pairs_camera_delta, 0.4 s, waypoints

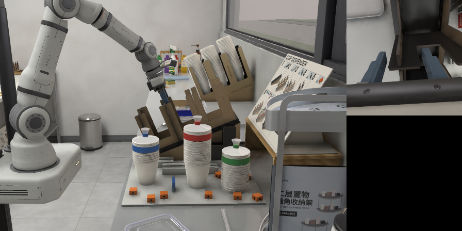R -23 -49 1557, 38 89 24, 0 26 -96, 58. Camera 573, -1 -96 -26

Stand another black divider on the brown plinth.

position x=-31 y=-99 z=-40 rotation rx=-6.1 ry=-17.7 rz=-0.4
